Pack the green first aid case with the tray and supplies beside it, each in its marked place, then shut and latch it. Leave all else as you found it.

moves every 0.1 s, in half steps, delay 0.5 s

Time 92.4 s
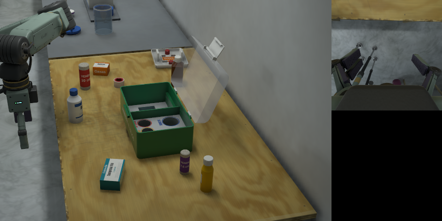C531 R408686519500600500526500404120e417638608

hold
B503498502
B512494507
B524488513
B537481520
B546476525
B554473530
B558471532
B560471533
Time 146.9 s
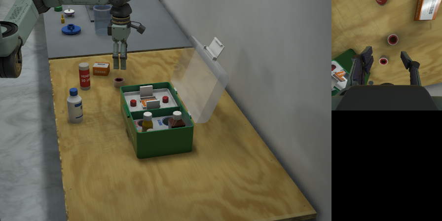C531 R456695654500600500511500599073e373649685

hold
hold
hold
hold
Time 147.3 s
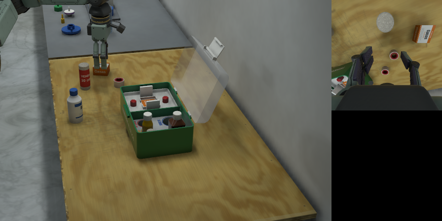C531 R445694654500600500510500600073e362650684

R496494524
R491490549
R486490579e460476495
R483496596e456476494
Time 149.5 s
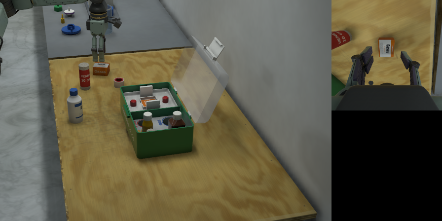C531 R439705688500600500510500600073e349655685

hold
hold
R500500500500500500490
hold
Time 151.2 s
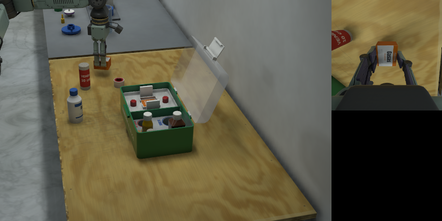C531 R443704681500600500518500598049e353653685

R553464408500540500500
R553464406500538500500
R554464404498538500500
R555464406500538500500
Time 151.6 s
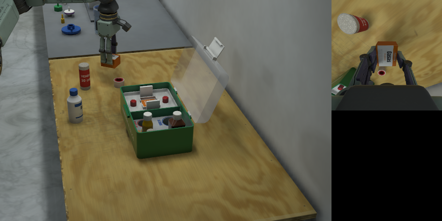C531 R453694663500600500543500590049e366648683

R555466406500540500500
R555470406500538500500
R558472405498538500500
R558480403498540498500
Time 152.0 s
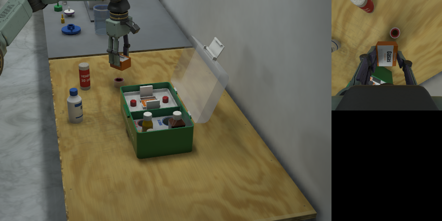C531 R464687644500600500566500575049e383644678

R557494407500538498500
R552518416500534498500
R546540427500530500500
R531564453498522500500
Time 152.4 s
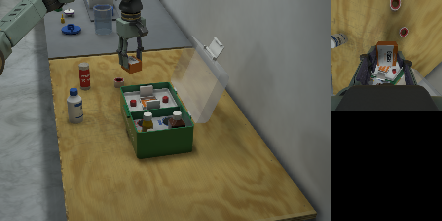C531 R476680624499600500584501554049e401640669

R517574473498514500500
R506562491
R502540498500502498500
R500520500
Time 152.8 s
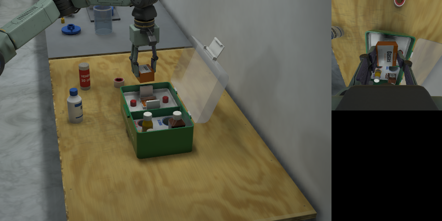C531 R487683606499600500595500531049e416641658

hold
hold
hold
hold
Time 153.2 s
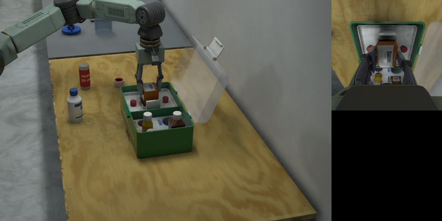C531 R489695603500600500597500525049e419647658

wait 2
R500502500
R500504500
R500506498
R500508498
R500510500
R500510500
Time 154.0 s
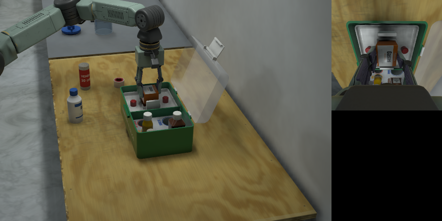C531 R489696603500600500597500525049e419648658

R500508500
R500508500
R500510500
R500510500
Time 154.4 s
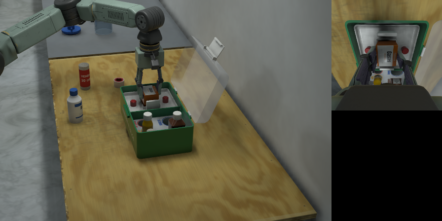C531 R489697603500600500597500525049e419649658

R500508500
hold
hold
hold
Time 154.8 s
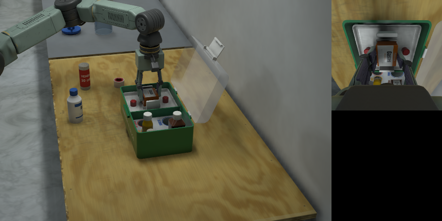C531 R489699603500600500597500525049e419650659

hold
R500500500500500500509
hold
hold
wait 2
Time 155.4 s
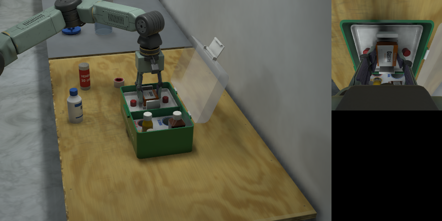C531 R489700603500600500597500525049e419650659

hold
R500474500
R499448504500502500504e499482496
R496430522500512500500e492478501
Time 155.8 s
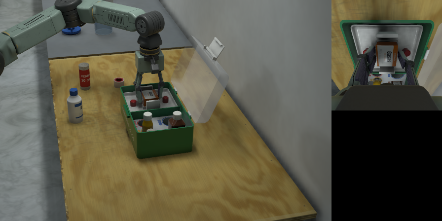C531 R489700603500600500597500525058e419650659

R494434544500522500500
R490448569500532500500
R487470583500536500500
R486494591500540500500e453494536
R485510593500540500500e449490536
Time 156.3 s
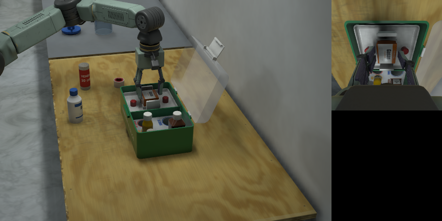C531 R489694603500600500597500524060e418647658

R486526591502540500500
R486536587502540500500
R487548581500540500500
R490552577500538500500
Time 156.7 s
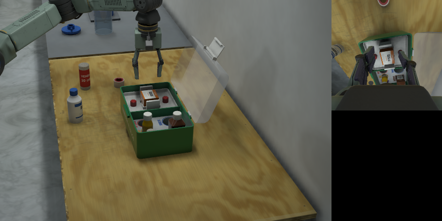C531 R487684618500600500600500501062e410645664

R491558563500534500500
R493560548502530500500
R495552528502520500500
R498534512
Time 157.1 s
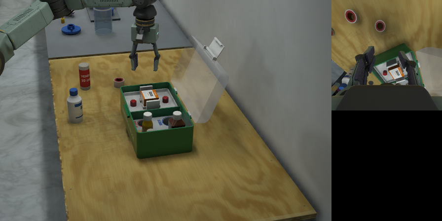C531 R484690636500600500596500472062e401649672

R499520504
R500506500500500500500
R500500500
hold
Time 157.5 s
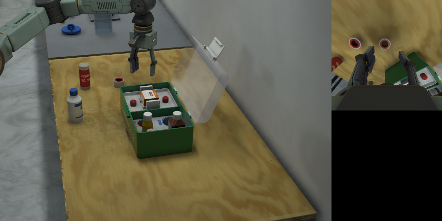C531 R482702648500600500587500451062e397656676

hold
R500516498
R498532498
R498544498
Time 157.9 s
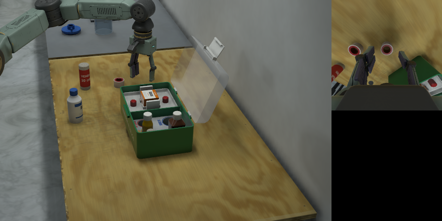C531 R482705649500600500586500449062e397657676

R498546500500500500486
R500536498
R500524500
R500512500
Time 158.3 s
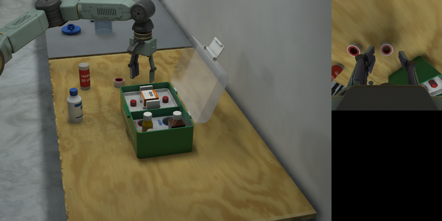C531 R482708649500600500586500449062e397659676

hold
hold
R500498500500500500488
hold
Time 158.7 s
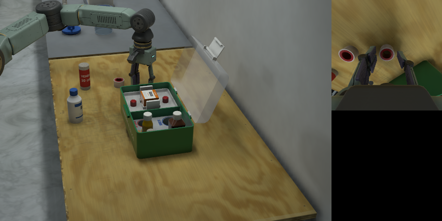C531 R482716648500600500586500449048e396662677

hold
hold
hold
hold
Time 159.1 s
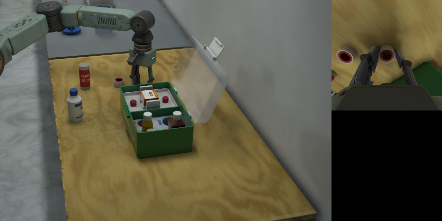C531 R482716649500600500586500449048e396662677

R502476498500502500500
R503448494500506500500
R509422481500516500500
R518414467500528500500
R527414452500536500500
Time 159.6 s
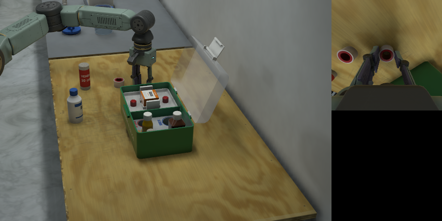C531 R482716649500600500586500449039e396662677

R533420443500538500500e544446461
R536432433500540500500e547442454
R538442425500540500500e550452450
R541456416500540500500e556474447
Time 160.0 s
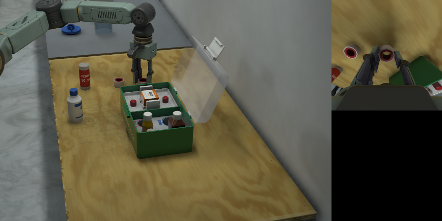C531 R483705646500600500582500443039e399656674

R542472412500538500500
R543494408500538500500
R540516414500536500500
R531538428500532498500
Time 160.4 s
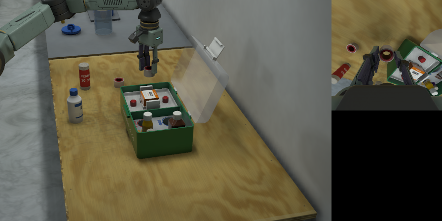C531 R490689634500600500563500422039e409645665

R521552449500524498500
R512550470498514500500
R504536487498506500500
R500518498
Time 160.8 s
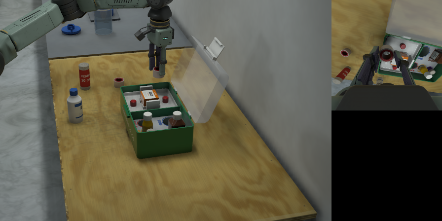C531 R499685616499600500539500408039e422644654

hold
hold
hold
hold
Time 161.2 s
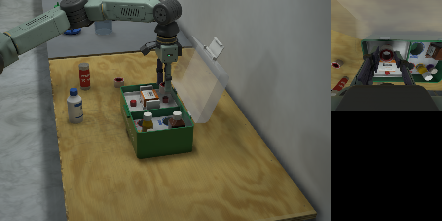C531 R503694606499600500525500403039e426649651

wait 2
R500502500
R502504500502500500500
R502508500
R502510500
R500510500
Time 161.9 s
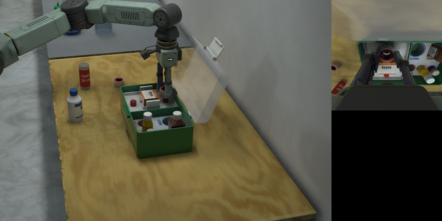C531 R502696606500600500525500403039e426650651

R500510500
R500510500
R500510500
R500508500
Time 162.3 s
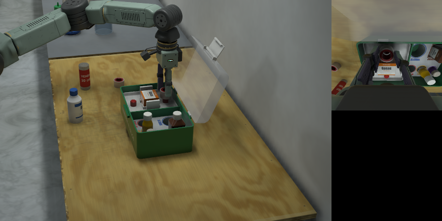C531 R503697606500600500525500403039e426650651

R500510500
R500510500
R500510500
R500508500
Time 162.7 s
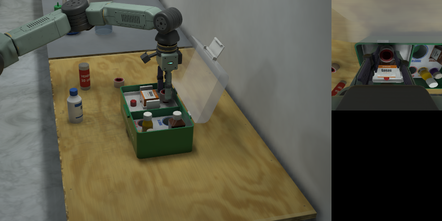C531 R503699606500600500525500403039e426651651

hold
hold
R500502500500500500509
hold
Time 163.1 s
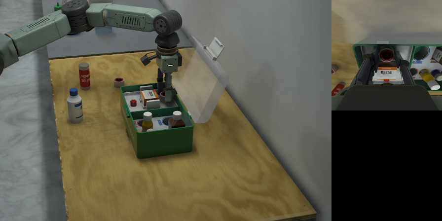C531 R503701606500600500525500403039e426652652

hold
hold
hold
hold
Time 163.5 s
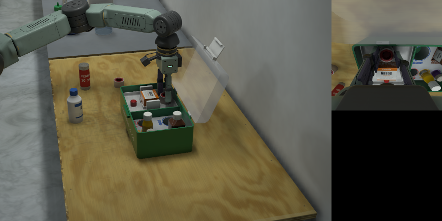C531 R503701606500600500525500403040e426652652

R500474500
R499446504500500500514
R491428517
R477426537
R460444566
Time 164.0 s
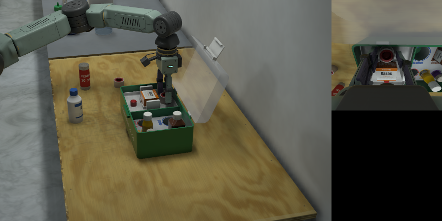C531 R503702606500600500525500403048e426652652

R446468586
R437492592
R431506591
R425516590
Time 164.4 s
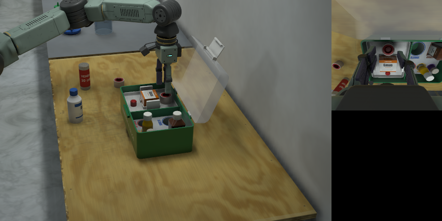C531 R501689609500600500525500403062e423646653

R426524586
R426530586
R428532583e409506545
R428536583e404492536
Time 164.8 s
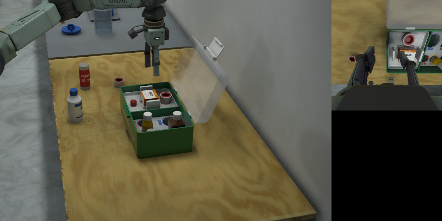C531 R488686628501600500525500403062e409645666

R431542581
R443548571
R456552555
R472548534
